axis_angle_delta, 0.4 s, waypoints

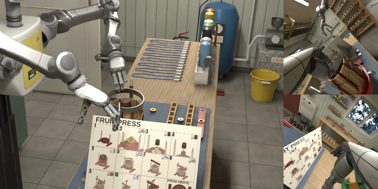R 536 -426 362, 0 0 -100, 100 0 0, 104, tips 9 -10 133, 25 112 135, 7 113 135, -11 113 131. L 497 66 247, 31 -29 -90, -24 90 -37, 0, tips 18 -47 132, 23 -62 133, 4 -60 132, -11 -44 72. Base. Camera 898 -1660 1110, -15 88 -45, 98 18 2

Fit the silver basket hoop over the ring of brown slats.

right position: 0.0 0.0 0.0
left position: 0.1 0.0 -1.0; rotation: -0.44 -0.90 -0.01 0.9; thumb: 0.6 -2.7 -1.4; index: -0.1 1.8 -0.9; middle: 0.1 1.6 -1.0; ring: 0.0 0.0 0.0
base: 0.0 0.0 0.0
